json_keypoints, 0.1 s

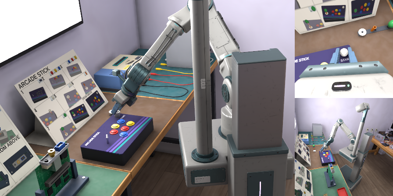R 310 464 89, 33 50 -80, 84 -55 0, 26. Base. Camera -1238 284 867, 90 3 -43, -1 -100 -9
{"arm": {"points": [270.5, 403.8, 184.6, 290.9, 476.9, 88.8, 329.3, 451.6, 88.8]}, "base": [0.0, 0.0, 0.000]}

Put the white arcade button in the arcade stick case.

{"arm": {"points": [270.6, 403.9, 178.4, 293.4, 475.4, 82.6, 326.9, 453.4, 82.6]}}
